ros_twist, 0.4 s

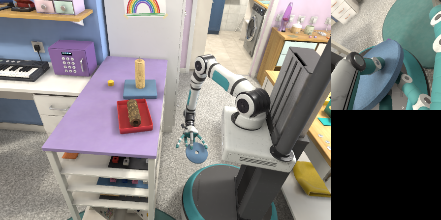R 298 -103 513, -19 89 -41, 8 -40 -91, 6, tips 0 -16 146, 90 -29 145, 6 6 145, -5 7 145, -89 -29 145. Base. Camera 308 875 1505, 14 -80 -59, -98 -20 4

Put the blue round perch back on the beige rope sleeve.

twist: {linear: {x: -0.001, y: -0.001, z: 0.099}, angular: {x: 0.00, y: 0.00, z: 0.00}}
gripper: {position: 0.000}
thumb: {thumb_x: 0.003, thumb_y: 0.000, thumb_z: 0.000}
index: {index_x: 0.000, index_y: 0.000, index_z: 0.000}
middle: {middle_x: 0.000, middle_y: 0.000, middle_z: 0.000}
ring: {ring_x: -0.004, ring_y: -0.002, ring_z: -0.002}
little: {little_x: 0.000, little_y: 0.000, little_z: 0.000}
cmd_vel: {linear: {x: 0.000, y: 0.000}, angular: {z: 0.000}}
